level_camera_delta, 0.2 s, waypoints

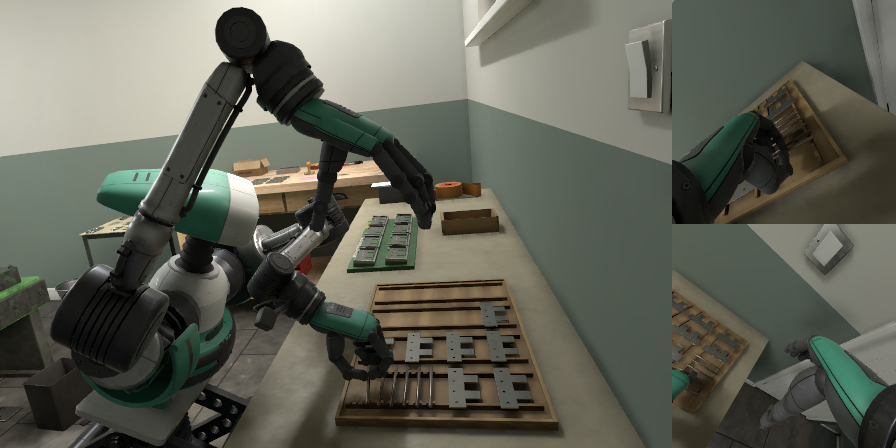R 20 130 519, -1 100 0, 99 1 -17, 96, tips 15 -12 123, 21 106 124, 4 106 125, -13 107 122, -28 104 102. L -1 426 671, 19 98 -4, -96 19 19, 0, tips 18 -40 106, 19 -55 108, 7 -44 72, -10 -40 64, -21 -40 58. Base. Camera 1304, -3 25 97, 99 13 0

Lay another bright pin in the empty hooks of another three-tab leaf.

R500500500 L504481517t500497498i500503498m500500497r500500497l501500498 B500500500
